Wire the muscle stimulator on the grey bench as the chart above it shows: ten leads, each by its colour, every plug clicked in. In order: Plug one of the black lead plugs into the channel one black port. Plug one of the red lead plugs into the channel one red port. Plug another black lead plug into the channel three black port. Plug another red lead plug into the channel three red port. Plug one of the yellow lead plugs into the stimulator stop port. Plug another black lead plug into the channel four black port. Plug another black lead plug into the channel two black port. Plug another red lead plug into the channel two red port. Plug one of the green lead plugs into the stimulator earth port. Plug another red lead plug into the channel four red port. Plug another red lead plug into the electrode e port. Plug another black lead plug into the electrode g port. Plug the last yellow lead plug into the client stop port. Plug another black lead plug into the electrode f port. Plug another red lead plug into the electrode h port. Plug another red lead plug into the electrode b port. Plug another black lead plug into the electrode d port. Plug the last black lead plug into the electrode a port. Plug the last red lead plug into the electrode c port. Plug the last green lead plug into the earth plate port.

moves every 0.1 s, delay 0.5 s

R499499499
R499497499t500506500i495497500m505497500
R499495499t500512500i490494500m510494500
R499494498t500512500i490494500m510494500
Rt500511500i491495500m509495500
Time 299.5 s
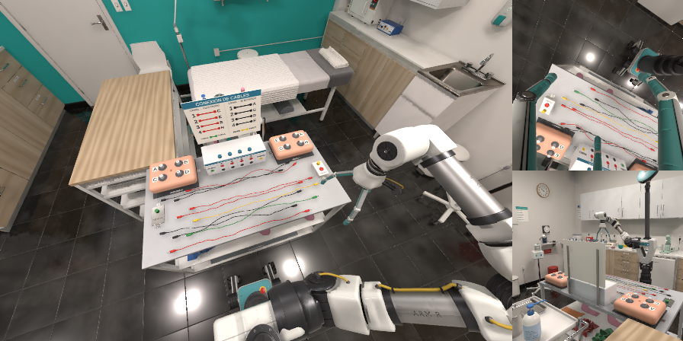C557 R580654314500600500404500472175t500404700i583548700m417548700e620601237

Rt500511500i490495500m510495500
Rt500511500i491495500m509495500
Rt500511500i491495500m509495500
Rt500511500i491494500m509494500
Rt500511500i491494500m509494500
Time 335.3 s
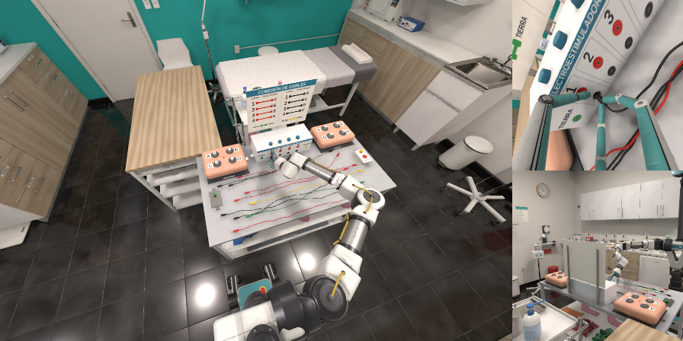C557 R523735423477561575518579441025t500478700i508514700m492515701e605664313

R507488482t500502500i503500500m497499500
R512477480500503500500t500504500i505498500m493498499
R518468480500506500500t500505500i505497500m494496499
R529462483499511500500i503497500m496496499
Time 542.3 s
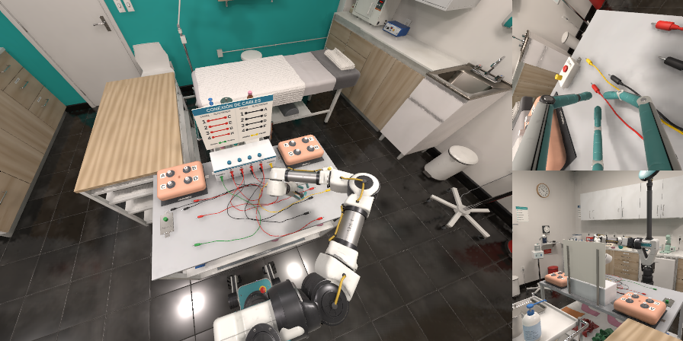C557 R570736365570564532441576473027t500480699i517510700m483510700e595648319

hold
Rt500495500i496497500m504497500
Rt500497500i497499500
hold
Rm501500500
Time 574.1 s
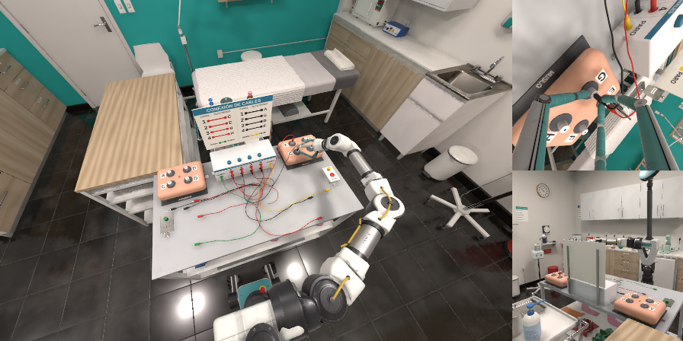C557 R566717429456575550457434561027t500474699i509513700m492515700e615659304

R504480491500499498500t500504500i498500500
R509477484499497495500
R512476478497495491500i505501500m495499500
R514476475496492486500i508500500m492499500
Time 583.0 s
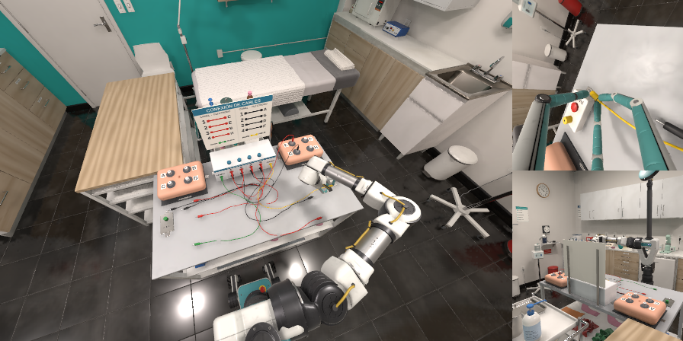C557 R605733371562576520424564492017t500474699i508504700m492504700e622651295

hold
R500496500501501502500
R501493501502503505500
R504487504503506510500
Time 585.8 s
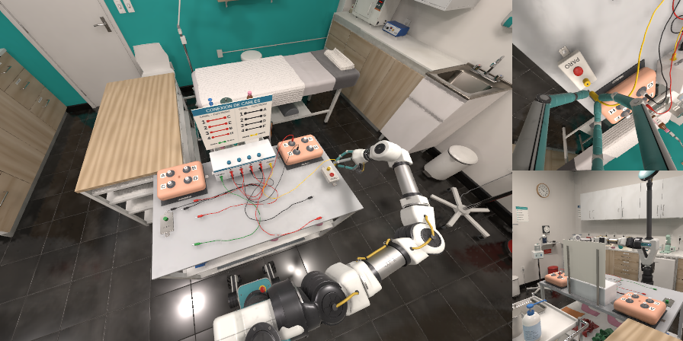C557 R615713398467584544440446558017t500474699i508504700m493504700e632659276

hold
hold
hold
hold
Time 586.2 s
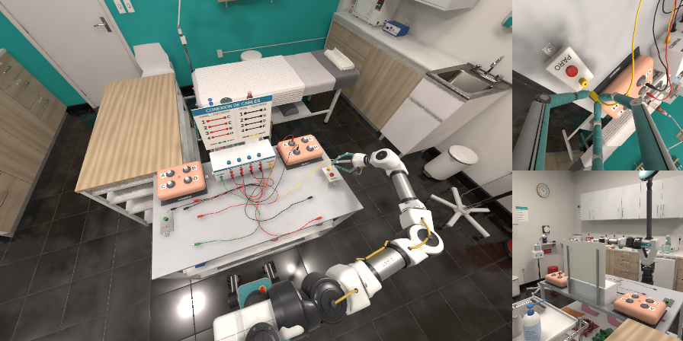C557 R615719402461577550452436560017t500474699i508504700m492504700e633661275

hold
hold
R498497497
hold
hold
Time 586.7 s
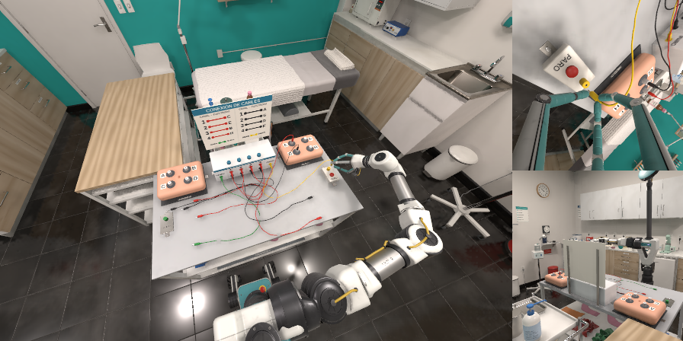C557 R615721403461576551453436560017t500474699i508504700m492504700e633661275

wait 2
R499499497501500502500
R499500495501500504500
R500502494502500505500
R500503494503500506500
R500504495
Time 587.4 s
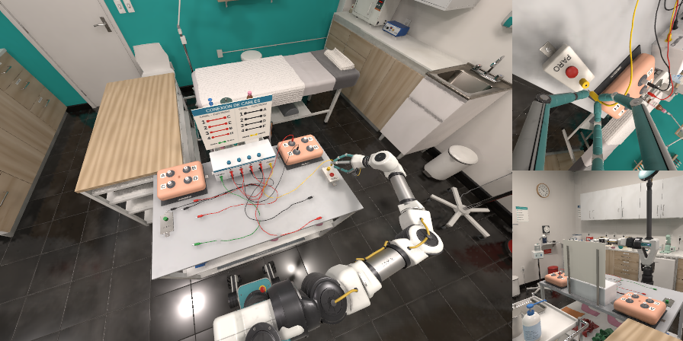C557 R615721402461576551453436560017t500474699i508504700m492504700e633661275

R500505496
R499504499
R498504501
R498503502
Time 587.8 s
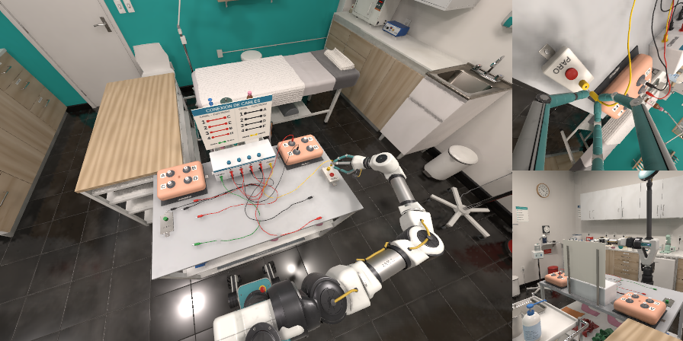C557 R615721401457574552456432559017t500474699i508504700m492504700e633662273

R498503502
R498503501
R498503500
R498503498
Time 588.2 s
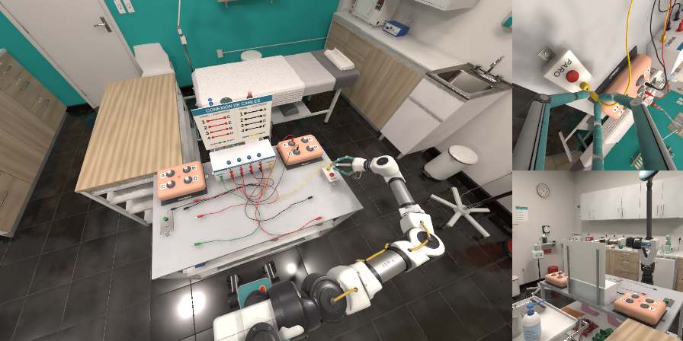C557 R615723401455572553458431558017t500474699i508504700m492504700e634662273

R499503497
hold
hold
hold
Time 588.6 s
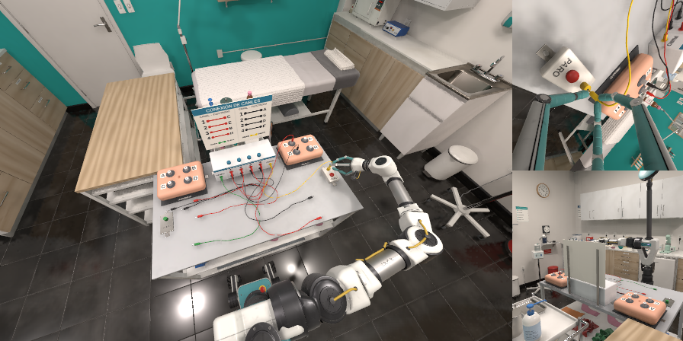C557 R615725402455572553457431558017t500474699i508504700m492504700e633663274

R499502498
R499503498
R500505498
R500507498
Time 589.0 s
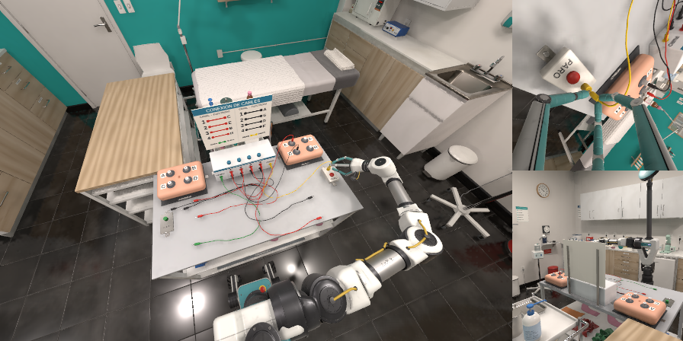C557 R615726402455572553458430558018t500474699i508505701m493506700e633663274

R501509497
R501509496
R501510495
R501511495i491494497m508494497
R501512496i494495498m505495498
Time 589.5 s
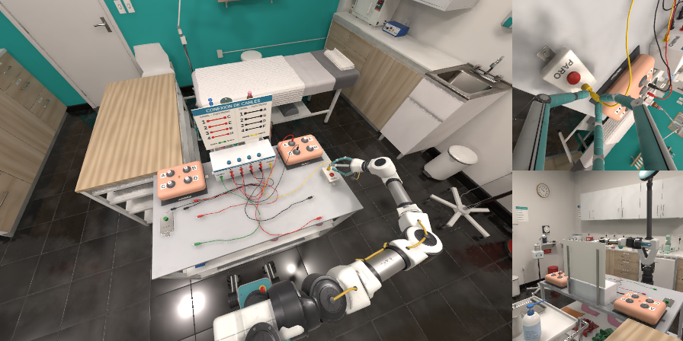C557 R615727402455572554458430558019t500474699i508507701m493507701e633663274

R501512496i495494498m505494498
Ri495493498m505493498
Ri495491498m504491498
hold
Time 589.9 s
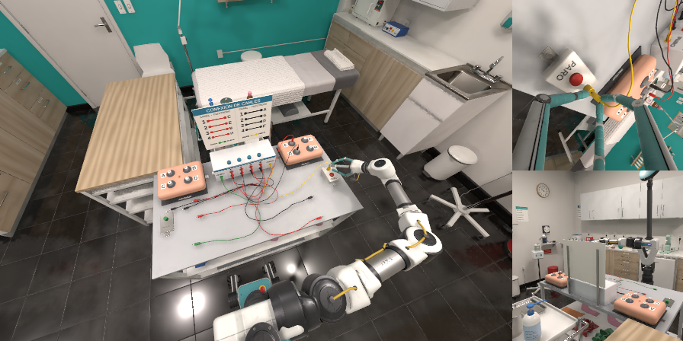C557 R616728402455571554458430558022t500474699i508510701m493510701e634663274

hold
hold
R499505498i497496499m502496499
R499503498i499500500m500500501
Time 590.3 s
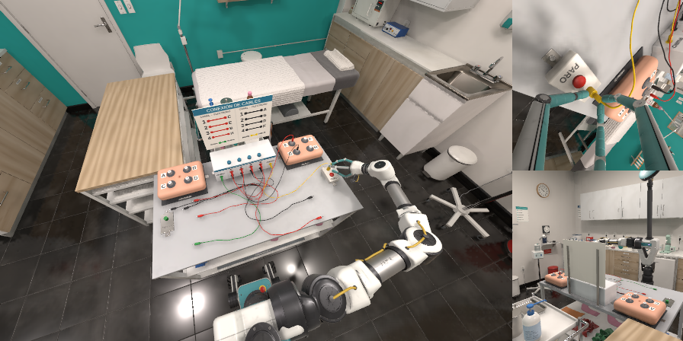C557 R616730402455571554458430557024t500474699i509511701m493512700e634663274

R498499499t500499500i501500500m499500500
R498494501i501499500m499499500
R498489500t500501500
R499484498t500503500
R504477491t500505500
R510472483t500505500
R518464473t500504500i505500499m495500499
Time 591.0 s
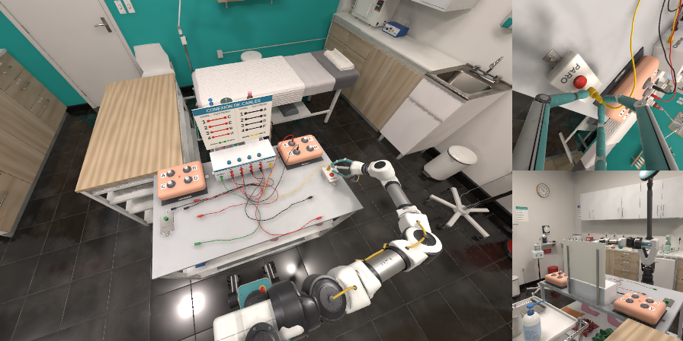C557 R616730401455572554458430558027t500473699i510513701m492514701e634663274

R524457465t500503500i507500499m492499499
R527451460i506499499m493499499
R527447460m496499500
R522446467i501499500m499499500
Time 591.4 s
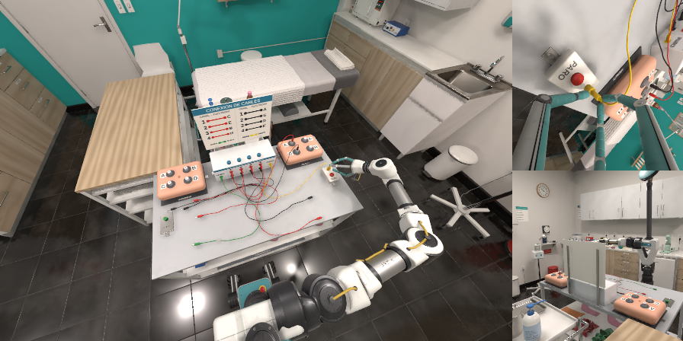C557 R617725400456572553458431558023t500477699i510512701m491512701e634663271

R517449475i500499500e501501496
R510459484m500499500
R505470491
hold
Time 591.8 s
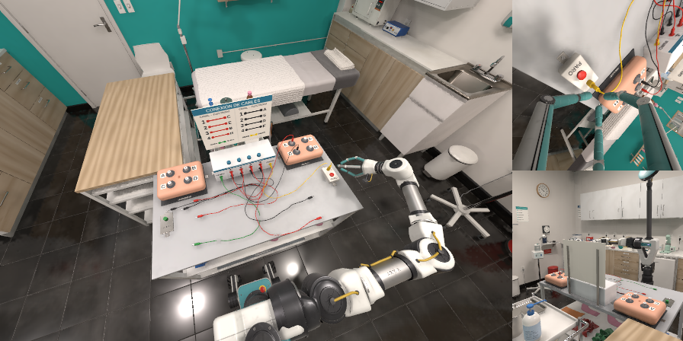C557 R625712390456572554458430558027t500481699i517511700m484511699e637663261

R500491498
hold
hold
hold
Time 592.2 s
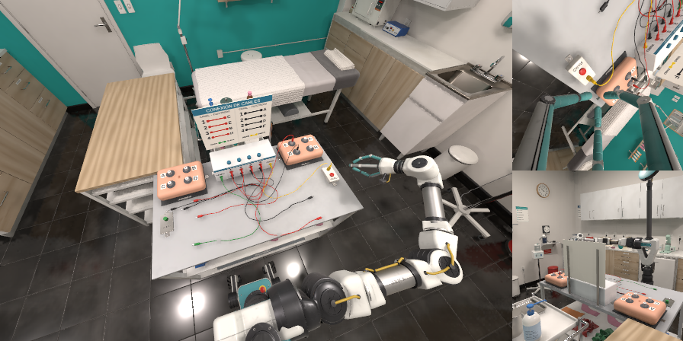C557 R630696382456572554458431558027t500481699i517510700m483510700e638663258

B500499500
B499493500
B496483500
B493472500
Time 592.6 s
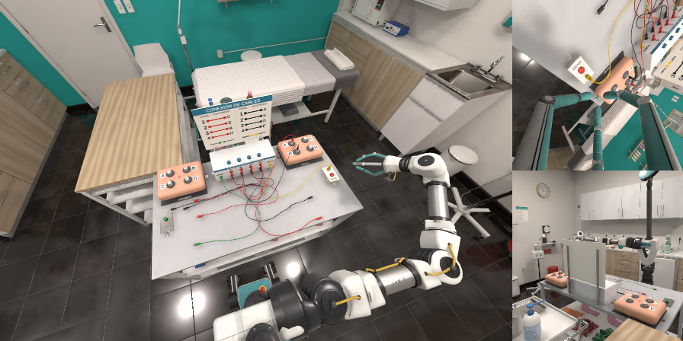C557 R631693381455572553458431558026t500481699i517510700m483510700e638663258

B490462500
B488454500
R502501499 B487449500
B487447500
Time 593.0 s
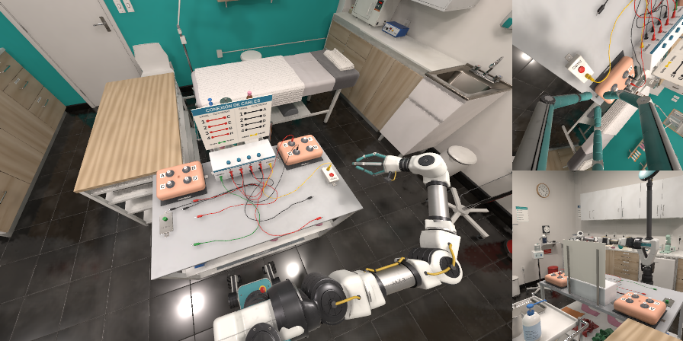C557 R633692382456572553457431558026t500481699i517510700m483510700e641663259

B487448500
B488452500
B489458500
B491466499
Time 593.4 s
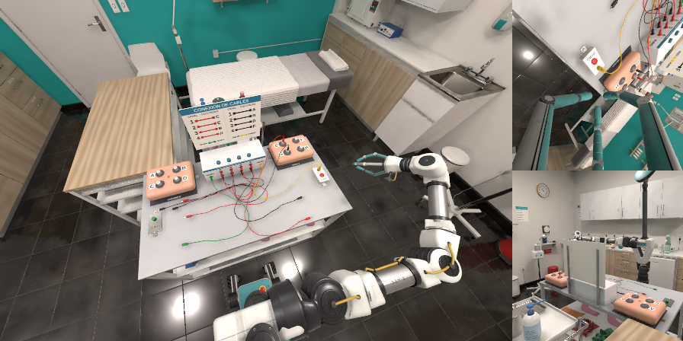C557 R633694382455572553458431558026t500481699i517510700m483510700e640663260

B494476499
B497487500
hold
hold
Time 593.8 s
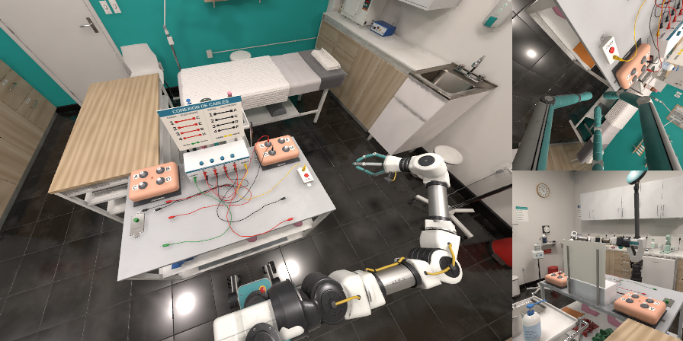C557 R630694381455572553458431558026t500481699i517510700m483510700e636663258

hold
hold
hold
R502500499 B500500500
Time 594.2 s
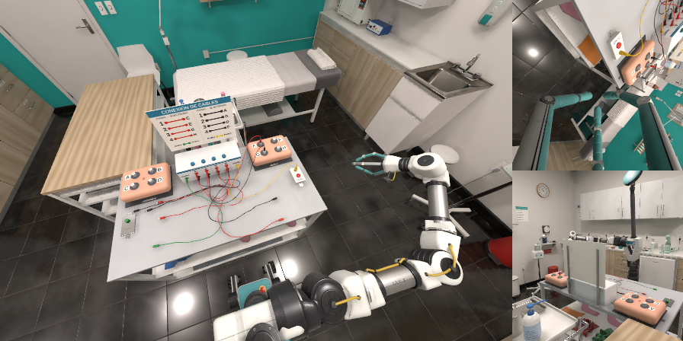C557 R628694381455572553458431558026t500481699i517510700m483510700e635663257

R500498499501500500500
R496495499502499500500
R491493500504497500500
R486491501506495500500
